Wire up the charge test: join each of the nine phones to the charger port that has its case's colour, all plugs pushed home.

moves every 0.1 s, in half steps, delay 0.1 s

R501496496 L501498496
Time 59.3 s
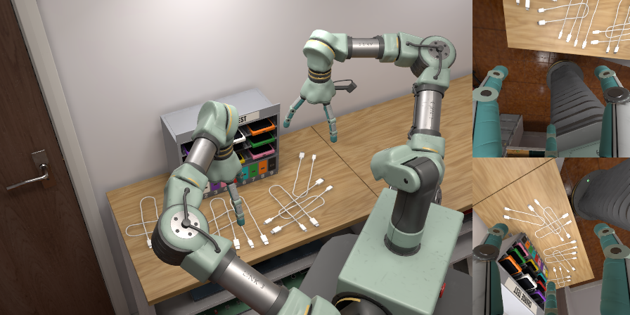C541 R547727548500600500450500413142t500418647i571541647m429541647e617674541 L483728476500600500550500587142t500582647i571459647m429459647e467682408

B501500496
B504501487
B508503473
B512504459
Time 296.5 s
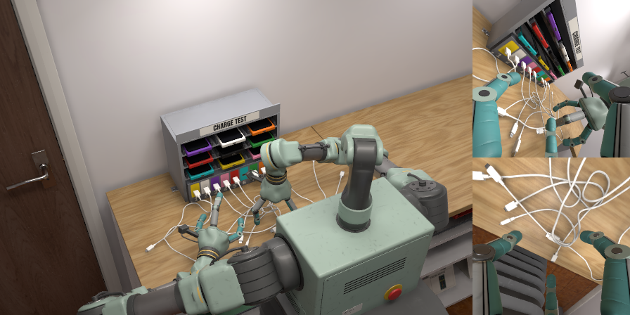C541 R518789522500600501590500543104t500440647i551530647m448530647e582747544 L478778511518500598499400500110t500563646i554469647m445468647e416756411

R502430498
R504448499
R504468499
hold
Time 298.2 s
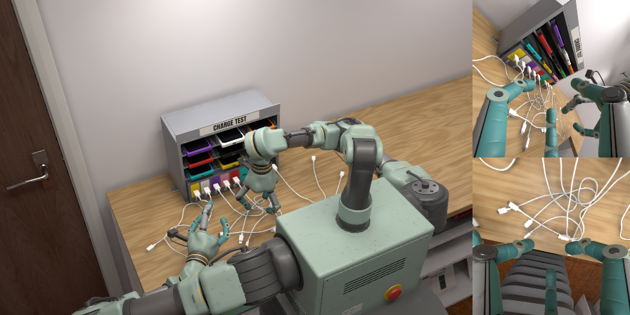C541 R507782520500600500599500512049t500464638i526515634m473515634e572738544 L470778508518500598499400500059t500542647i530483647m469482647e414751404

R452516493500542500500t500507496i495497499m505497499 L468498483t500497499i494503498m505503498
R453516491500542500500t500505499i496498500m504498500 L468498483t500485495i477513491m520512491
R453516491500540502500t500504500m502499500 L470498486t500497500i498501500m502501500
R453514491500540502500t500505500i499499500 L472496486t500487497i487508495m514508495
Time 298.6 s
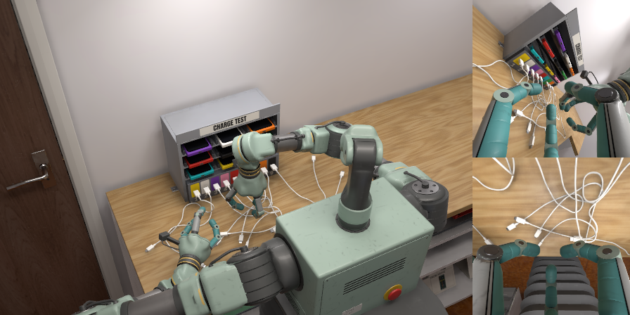C541 R499785519501600500599499489033t500473633i520512633m480512633e565739541 L465778505518500598499400501031t500529644i517490643m482489643e414747400

R454516493500540502500t500500499i497498498m503498498 L477498489t500503503i511494504m490494504
R454516493500540500500t500503500i500499500m500500499 L485498492
R460522494500536500500t500502499i497498499m503498499 L493498495502500500500
R467528493500530500500t500505498i495497497m505497497
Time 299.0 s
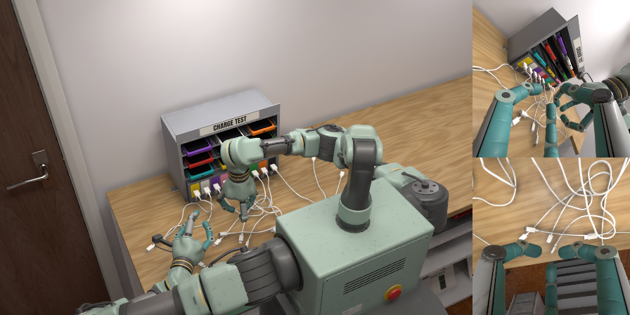C541 R491788519500600499595500468028t500476633i518510632m482510632e559739538 L461778504518500598500400500039t500529646i523487646m477487646e413744396

R479538495500520502500t500501500i501501500m499501501 L500496498
R488546496500512502500
R496550497m496502502
R500550498e500550484
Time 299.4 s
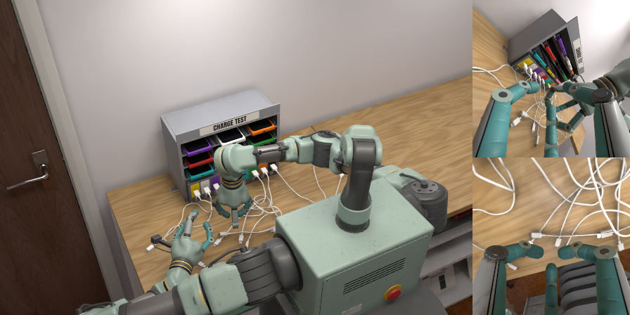C541 R487794518500600499590500457026t500478632i518510632m482511632e555742536 L460778503518500598499400500044t500530647i526485647m474485646e413744396

R502540498e500544486
R502530498
hold
hold
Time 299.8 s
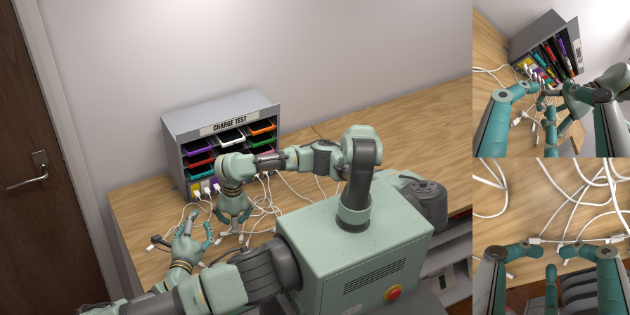C541 R487801518500600499590500457028t500478633i519511632m481511632e555749534 L460778503518500598499400500044t500530647i526485647m474485646e413744396

R504500501
hold
hold
hold
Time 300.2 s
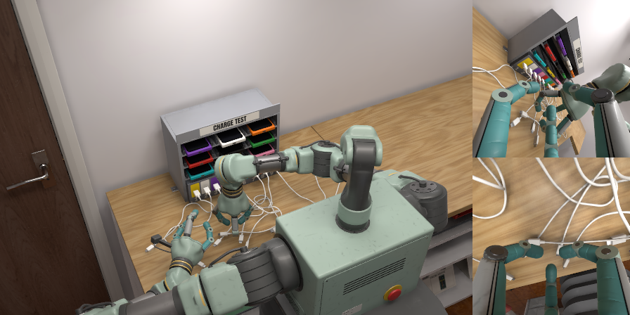C541 R487802518500600499590500457028t500478633i519511632m481511632e556750533 L460778503518500598499400500044t500530647i526485647m474485646e413744396

R504518501502500500500t500505500i497498500m503498500
R504536503m504498500
R506550503i496498500m504498500
R506548503t500500499i499500500m501499500
R504540501t500502498i496498498m504498498
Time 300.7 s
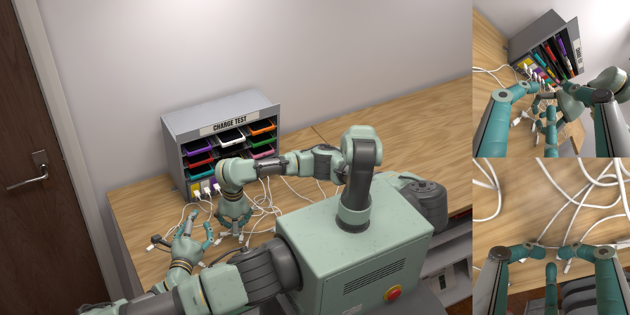C541 R487806519500600500590500457021t500483633i516509632m484509632e556753532 L460778503518500598499400500044t500530647i526485647m474485646e413744396

R504530501t500499500i499500500m501499500
R504518501t500502499i496498498m504498498
R502510498t500504498i494496497m506497496
Rt500505498i493496496m507496495
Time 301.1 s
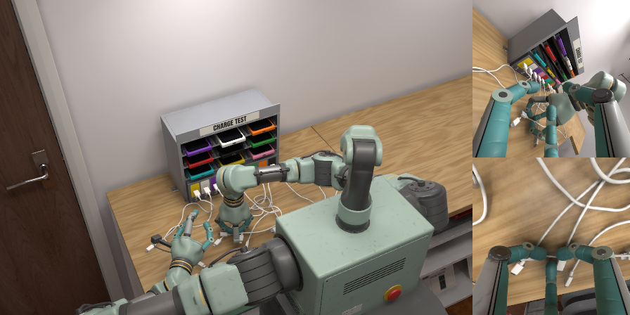C541 R488812519500600500590500457015t500484631i513508631m487507631e557758531 L460778503518500598499400500044t500530647i526485647m474485646e413744396

Rm506497497
Rt500497503i505503504m495503504
Rt500496504i507504505m493504505
Rt500495504i507504505m492505505
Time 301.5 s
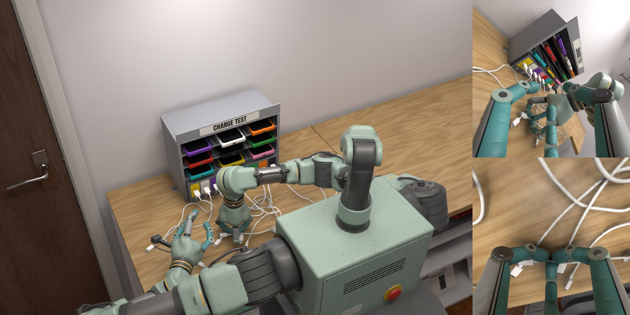C541 R488813519500600500590500457008t500487630i510506629m491505629e557758531 L460778503518500598499400500044t500530647i526485647m474485646e413744396

Rt500498501i505503503m497502502
Rt500503500i500500501m502499500
Rt500506500i496497500m505497500
Ri495497500
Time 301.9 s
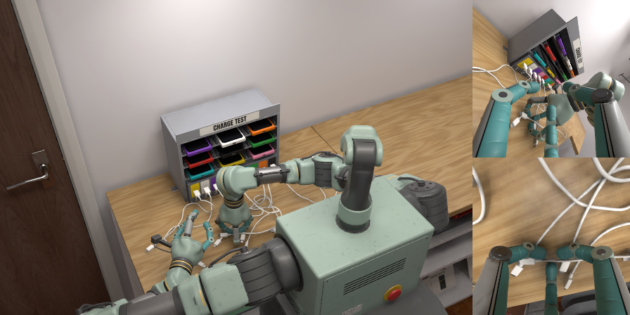C541 R488812519500600500590500457018t500484633i515509633m485509633e557758531 L460778503518500598499400500044t500530647i526485647m474485646e413744396

Rt500505500i495497500m505497500
Rt500505500i495497500m505497500
Rt500505500i495497500m505497500
Rt500506499i495497499m505497499
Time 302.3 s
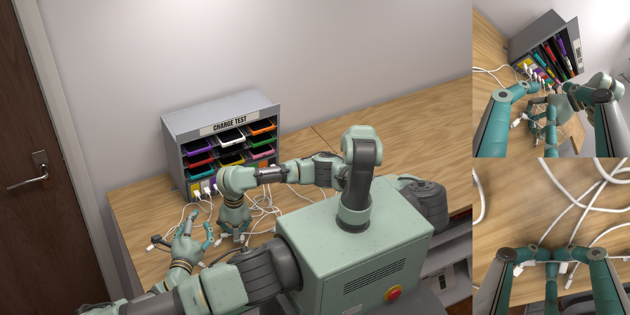C541 R488812519500600500590500457006t500490633i510506633m490506633e557758531 L460778503518500598499400500044t500530647i526485647m474485646e413744396

Rt500502499i494497499m505496499
Rt500501499i496498499m501499499
Rt500505496i494497495m506495495
Rt500510493i489494490m512493490
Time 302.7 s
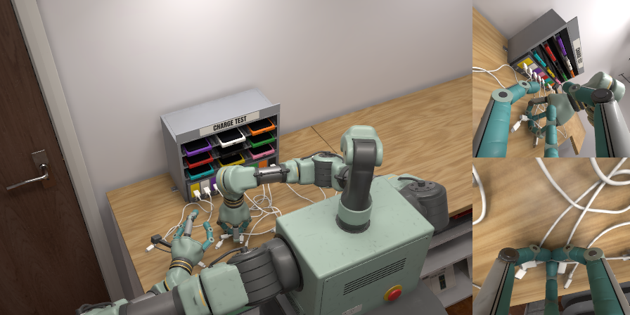C541 R488812519500600500590500457003t500491634i508504634m492505634e557758531 L460778503518500598499400500044t500530647i526485647m474485646e413744396

Rt500513490i485491486m516490486
Ri486492488
Rt500511492
hold
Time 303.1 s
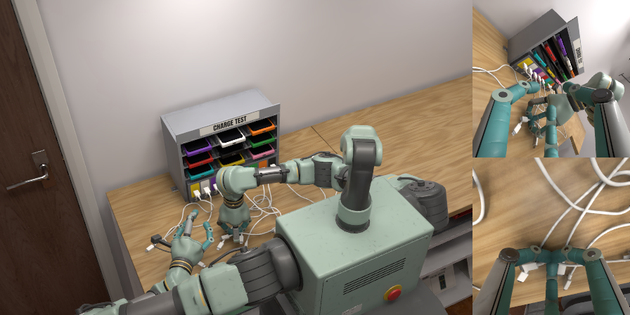C541 R488813519500600500590500457000t500494632i505503631m494505632e557758531 L460778503518500598499400500044t500530647i526485647m474485646e413744396

hold
Rm514491488
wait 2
R504494501
R503490505
R505484519
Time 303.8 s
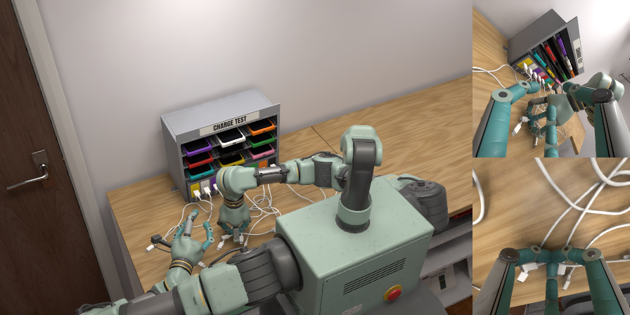C541 R488813519500600500590500457000t500494632i505503631m494505632e557758531 L460778503518500598499400500044t500530647i526485647m474485646e413744396

R505480533
R509486550
R512494558
R510504554
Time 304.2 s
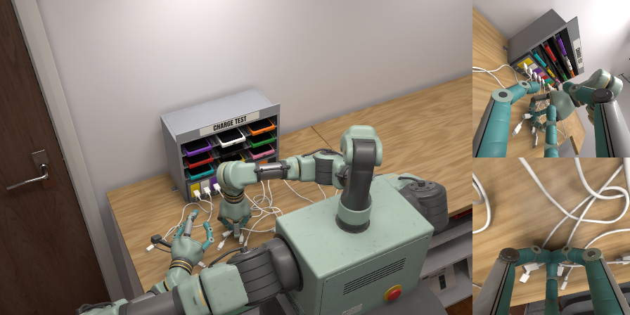C541 R488811523500600500590500457000t500494632i505503631m494505632e558756532 L460778503518500598499400500044t500530647i526485647m474485646e413744396

R510506542
R506506525
hold
hold
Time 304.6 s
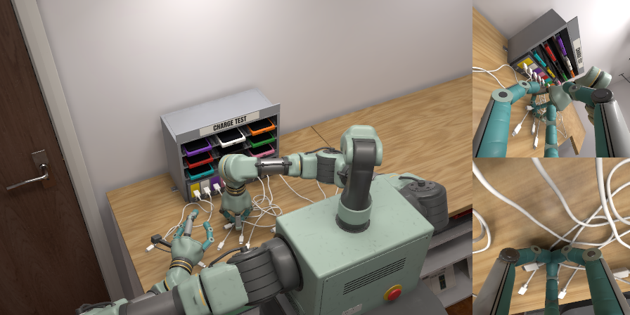C541 R489812531500600500590500457000t500494632i505503631m494505632e560757533 L460778503518500598499400500044t500530647i526485647m474485646e413744396

hold
hold
R498496500
R494496501
R483496506
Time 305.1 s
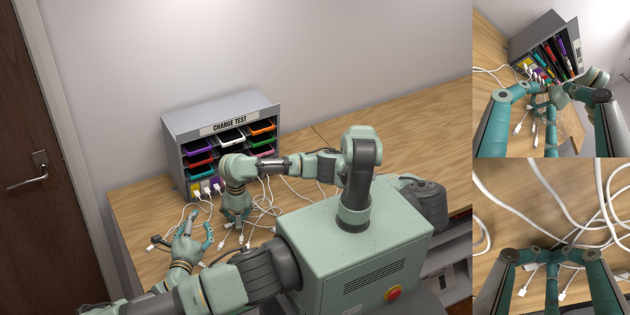C541 R489812531500600500590500457000t500494632i505503631m494505632e560757533 L460778503518500598499400500044t500530647i526485647m474485646e413744396

R475496508
R468496512
R468496512
R472498510
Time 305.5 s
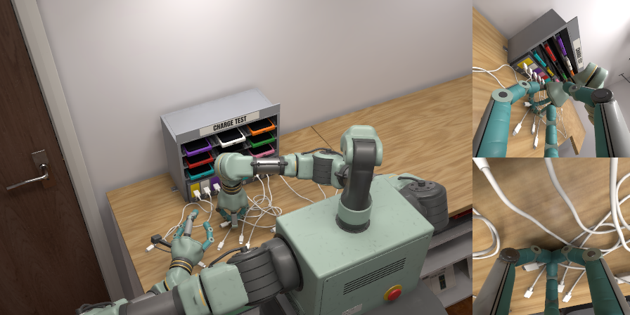C541 R485812532500600500590500457000t500494632i505503631m494505632e556756531 L460778503518500598499400500044t500530647i526485647m474485646e413744396

R481498505
hold
hold
R500496500
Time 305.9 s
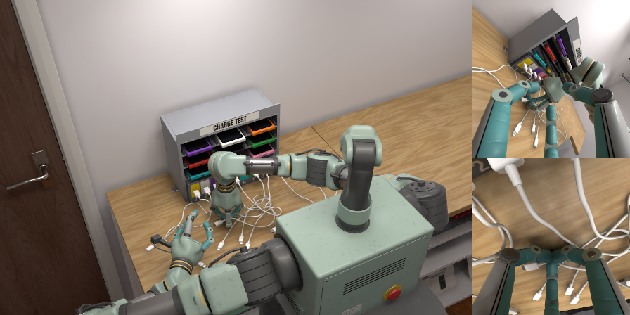C541 R482812534500600500590500457000t500494632i505503631m494505632e552755529 L460778503518500598499400500044t500530647i526485647m474485646e413744396

hold
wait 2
Ri488493490m513491489
Rt500502497i496498496m505496495
Rt500485503i513507504m489505503
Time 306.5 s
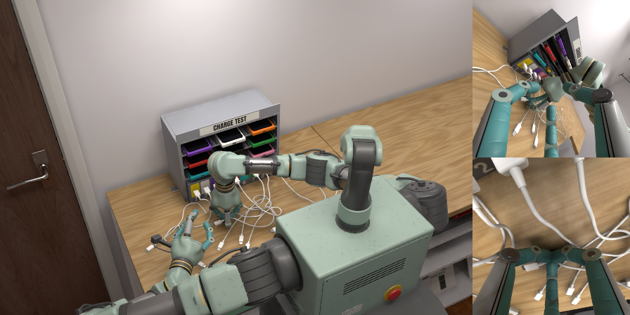C541 R481812534500600500590500457000t500494632i505503631m494505632e552755529 L460778503518500598499400500044t500530647i526485647m474485646e413744396

Rt500475504i524514506m477512505
Rt500475504i526516506m475514506
Rt500476502i518511503m482510503
Rt500483500i510506501m490506501
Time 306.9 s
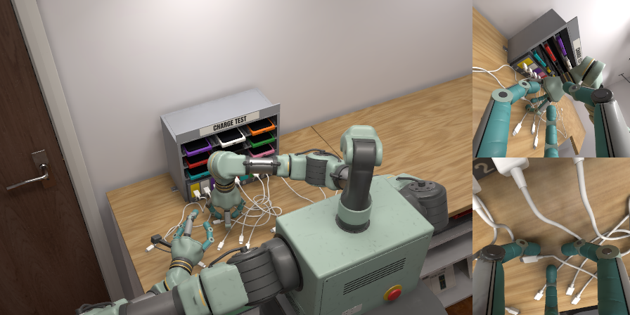C541 R481811534500600500590500457044t500470636i526515636m474515636e552755529 L460778503518500598499400500044t500530647i526485647m474485646e413744396

Rt500487500i506504501m494503501
Ri505503501m495502501
Rt500499499m496502501
R504498499t500503498
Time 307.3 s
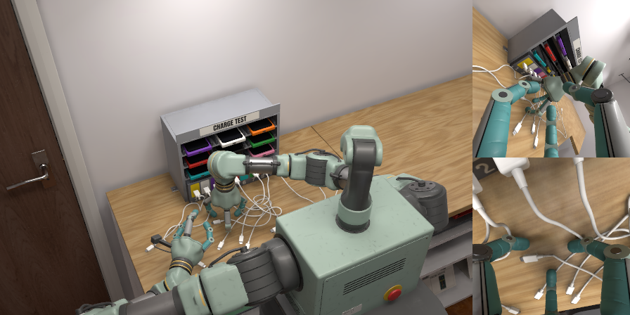C541 R481811534500600500590500457063t500455636i532518636m468518637e552755529 L460778503518500598499400500044t500530647i526485647m474485646e413744396

Rt500505498
R505498497t500505499i502501502
R505498495t500505500m499500501
R507496493t500504501
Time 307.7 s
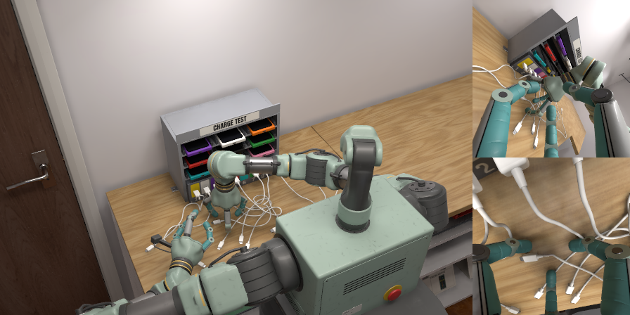C541 R481811534500600500590500457062t500461634i533519637m467519637e552755529 L460778503518500598499400500044t500530647i526485647m474485646e413744396

R508494489t500504501i500501501m500500501
R508488489t500503502m501500501
R505476491i499501501m502499500
R505462495i498499500
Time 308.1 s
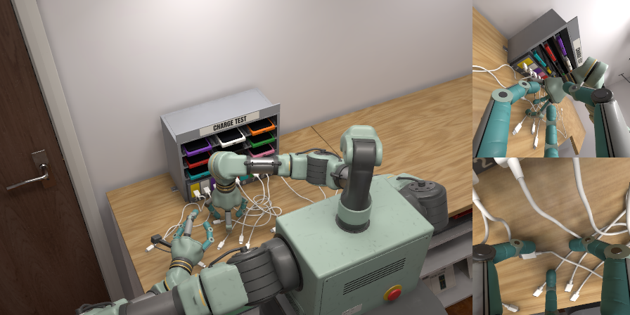C541 R482810533500600500590500457058t500466636i533519638m467519638e553754530 L460778503518500598499400500044t500530647i526485647m474485646e413744396

R502450500t500500501i498499499m502499499
R501446506t500499501
R499452508i499499499
R499464510t500499500
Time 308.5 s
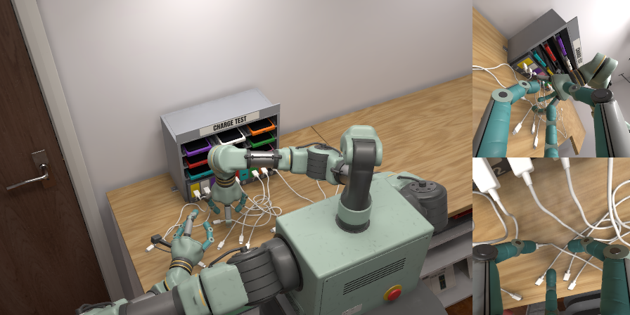C541 R482804533500600500590500457056t500465637i531518637m468518637e552751531 L460778503518500598499400500044t500530647i526485647m474485646e413744396

R499478506t500499500
hold
hold
hold
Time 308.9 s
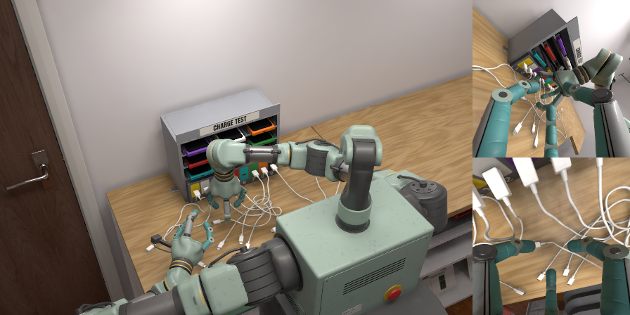C541 R481800534500600500590500457056t500464637i531518637m469518637e552748532 L460778503518500598499400500044t500530647i526485647m474485646e413744396

hold
R502496498500510500500t500503496i496498496m504498496 L518494505
R500496498500524500500t500504498i497498499m503498499 L535492513
R498496498500546500500t500506498i492495497m508495497 L565488527e503534553
R496496497500566500500t500501498i499499497m501499497e489492494 L591484543e507552580
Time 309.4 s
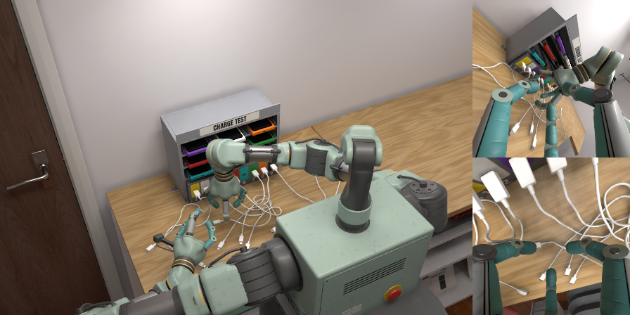C541 R481800534500600500587500451050t500467635i529516635m471516635e552747532 L463778504518500598499400500044t500530647i526485647m474485646e414745397

R494496497500584500500t500501500i497498498m503498498 L615482555e515568609
R494496497500596500500t500505498i492496494m508496494 L629480561
R492496497500602500500t500499499i502501500m498501500 L637478562
R492496497500604500500 L641478563498500502500
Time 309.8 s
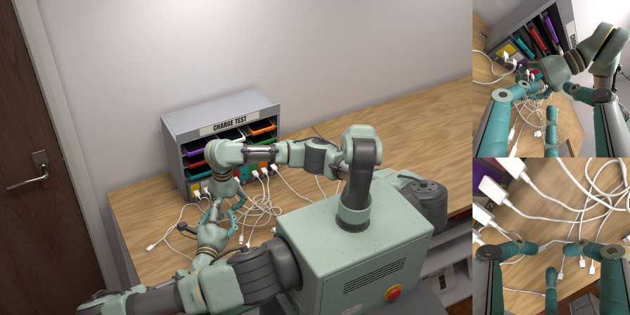C541 R480800534500600500557500418038t500471634i522513631m478513631e550746532 L480775513518499598499400499044t500530647i526485647m474485646e415755411

R493496495500606500500 L643478561
R493496495500606500500 L643478559e581576651
R493494495500606500500i501501500m499501500 L638478554e593568641
R492496497500606500500 L628480551
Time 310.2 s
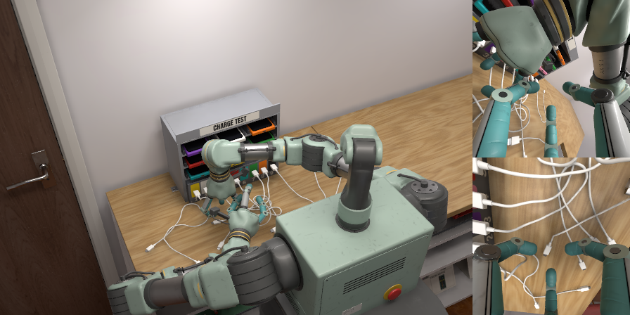C541 R478800533500600500504500400048t500468633i527516633m472516633e549742532 L502772523518500598500400500044t500530647i526485647m474485646e426769434

R493496495500606500500 L604484539
R493496495500606500500 L577488527
R493494495500604500500 L545492512
R493494495500604500500 L523494505
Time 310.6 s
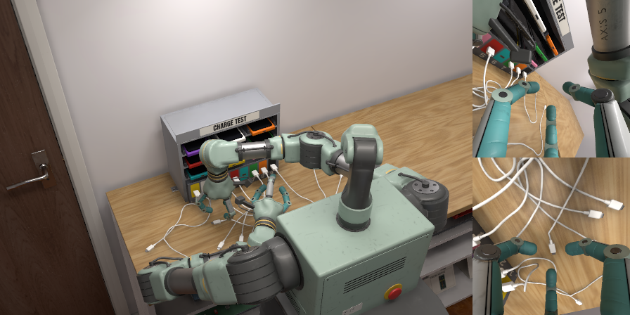C541 R477800533500600500449500414048t500468633i528516633m472516633e547739531 L517770530518500598500400500044t500530647i526485647m474485646e440778451

R492494497502604500500
R493496495500606500500
R492496497500606500500
R492496497500606500500
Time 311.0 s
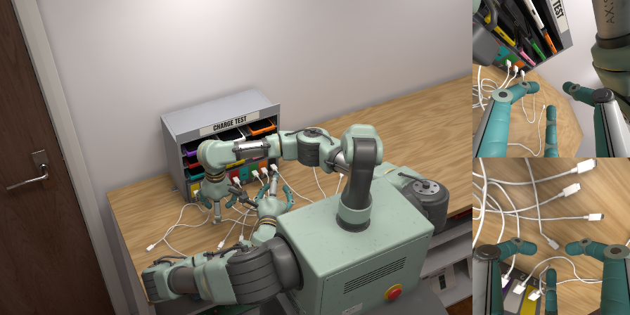C541 R475800532500600500410500456048t500468633i528516633m472516633e545735531 L519770530518500598500400500044t500530647i526485647m474485646e442779453

R493496495500606500500
R493496495500606500500
R492496497502606500500
R492496497500604502500
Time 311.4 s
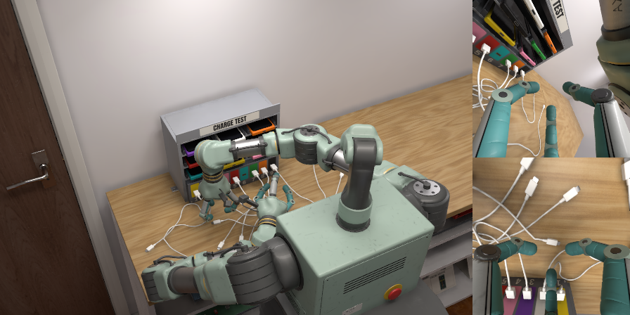C541 R473799532501600500401501512048t500468633i528516633m472516633e543732530 L519770530518500598500400500044t500530647i526485647m474485646e442779453

R492496497500600502500
R494494497500594502500
R496496497500576500500
R498496498500556500500
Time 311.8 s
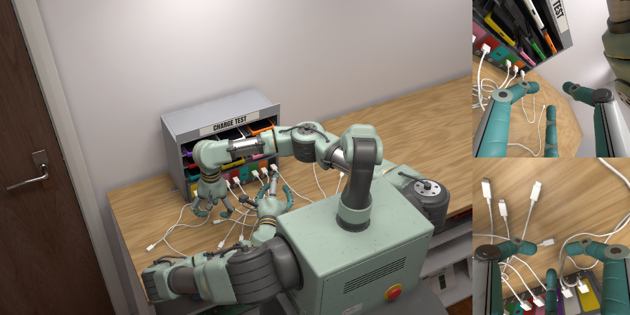C541 R471799532500600500421500561048t500468633i528516633m472516633e541729529 L519770530518500598500400500044t500530647i526485647m474485646e442779453

R500496498500532500500
R502496498500516500500
hold
hold
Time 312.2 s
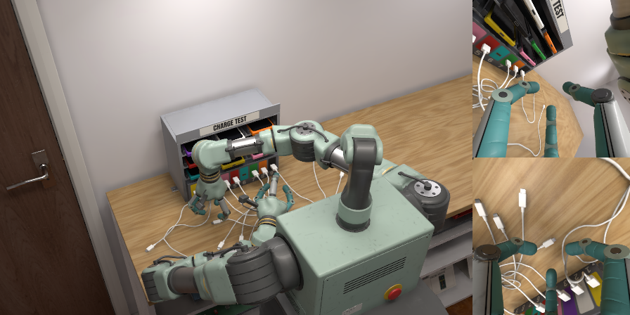C541 R471799532500600499434500575048t500468633i528516633m472516633e541728528 L519770530518500598500400500044t500530647i526485647m474485646e442779453

hold
hold
L496498499500506500500
L486502496500512500500
L466504473500522500500
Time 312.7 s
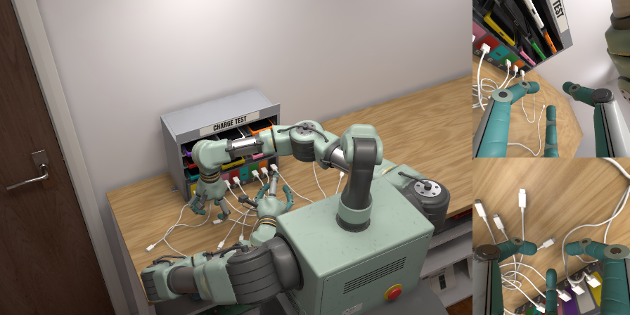C541 R471799532500600499434501575048t500468633i528516633m472516633e540728528 L519770530519500598500400500044t500530647i526485647m474485646e442779453

L443508443500530500500
L419510416500534500500
L399510399500534500500
L382506396500526502500e401390318
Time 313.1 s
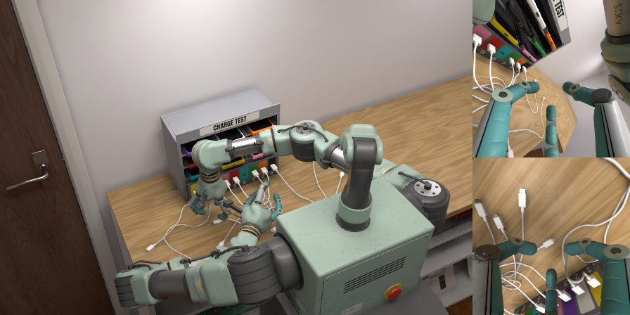C541 R471799532500600499434501575048t500468633i528516633m472516633e540728528 L507772520536500593499400500044t500530647i526485647m474485646e423765435

L371504399498518502500
L368502404498510502500
L370502407
L377502412500500502500
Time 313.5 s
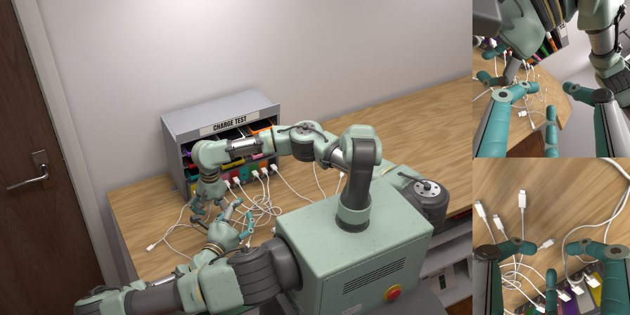C541 R471799531500600499434501575048t500468633i528516633m472516633e541728528 L489772506542500591499400500044t500530647i526485647m474485646e415753413

L382504420500496502500
L385508445500488502500
L383512469500480500500
L381516495500470500500
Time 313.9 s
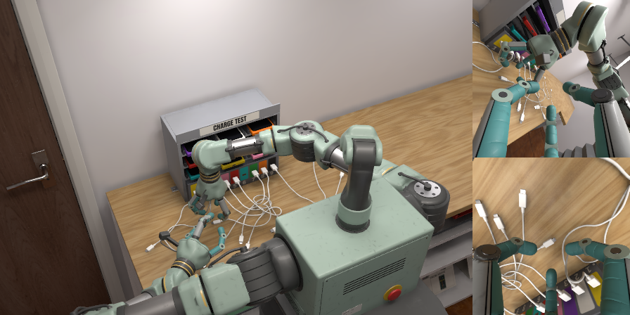C541 R471799531500600499434501575048t500468633i528516633m472516633e541728528 L469774495539501592500400501044t500530647i526485647m474485646e413739391

L383520512500466500500
L401516516500468500500
L427512514500476500500
L456506508500484500500
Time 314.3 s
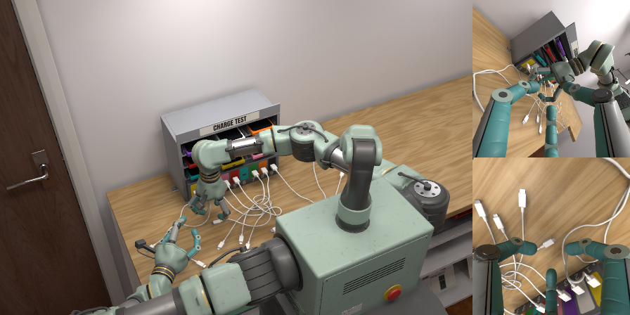C541 R471799532500600499434501575048t500468633i528516633m472516633e541728528 L451777496524501597500400501044t500530647i526485647m474485646e414735387

hold
hold
hold
hold
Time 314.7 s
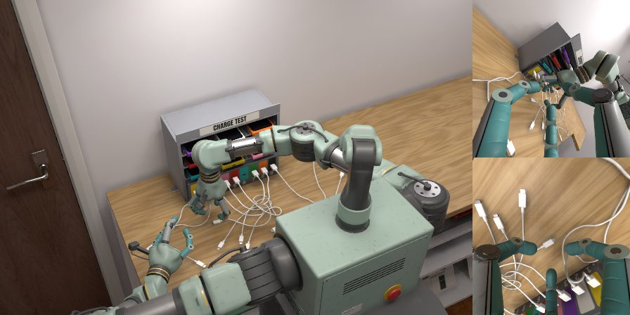C541 R471799532500600499434501575048t500468633i528516633m472516633e541728528 L447778497518501598500400501044t500530647i526485647m474485646e414735387

R502520498502496500500t500504500i496498500m504498500
R502544498502494500500t500505500m504497500
R502560498502492500500i496497500m504497500
R502560500500494502500t500503500i496497500m504497500
R502548500t500506500i496497500m504498500
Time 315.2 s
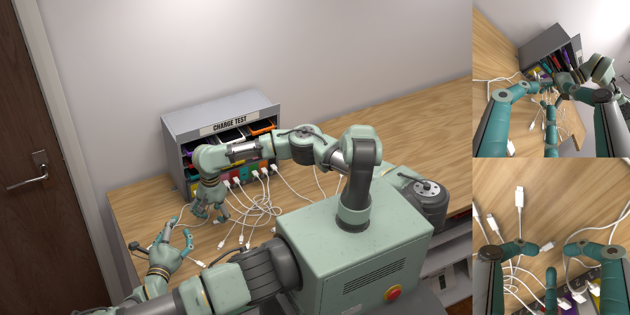C541 R471804532500600500432500573040t500472633i524514633m476514633e540732527 L447778497518501598500400501044t500530647i526485647m474485646e414735387

R504536499500498502500i496498500m504498500
R504524499i495498500m504498500
R504514499t500503500i495498500m504498500
R504506499t500503500i496498500m504498500
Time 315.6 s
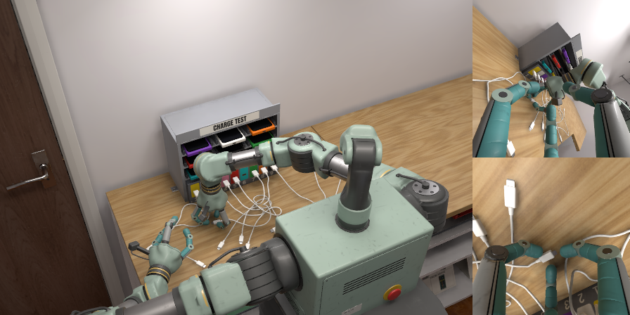C541 R471812532500600500431500572030t500478633i520511633m480511633e540737526 L447778497518501598500400501044t500530647i526485647m474485646e414735387

Rt500503500i496497500m504498500
Rt500503500i496497500m504497500
Rt500504500i496497500m504497500
Rt500504500i496498500m504497500
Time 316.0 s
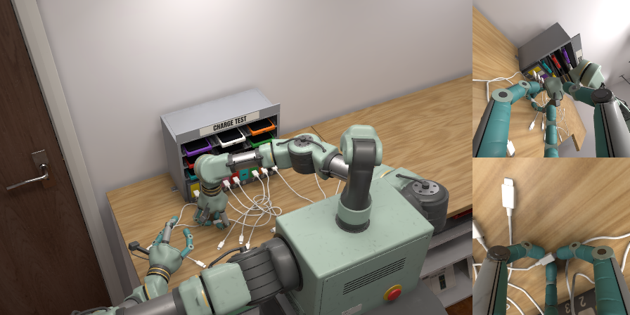C541 R471813532500600500431500572021t500481633i515509633m484509633e540738526 L447778497518501598500400501044t500530647i526485647m474485646e414735387

Rt500504500i495498500m504498500
Rt500499500i499500500m501500500
Rt500501498i497498497m503498497
Rt500504497i494496495m507496495
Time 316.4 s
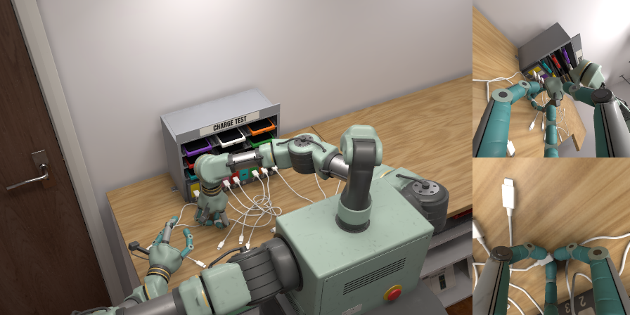C541 R471812532500600500431500572014t500484633i512507633m487507633e540737526 L447778497518501598500400501044t500530647i526485647m474485646e414735387

Rt500505497i493496495m507496495
R502498498t500504498i496498498m505497497
Rm505496496
Rt500504498i497498498
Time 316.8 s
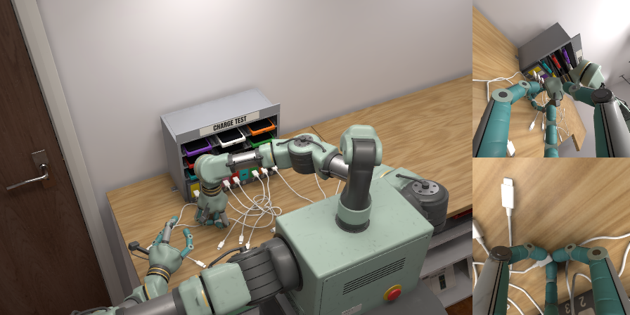C541 R471813532500600500431500572011t500484632i510505631m488507632e540738526 L447778497518501598500400501044t500530647i526485647m474485646e414735387

R504496499t500505497i495497497m507495495
R505488497t500507496i493496495m509493493
R509476491i492496495
R512452484t500507496
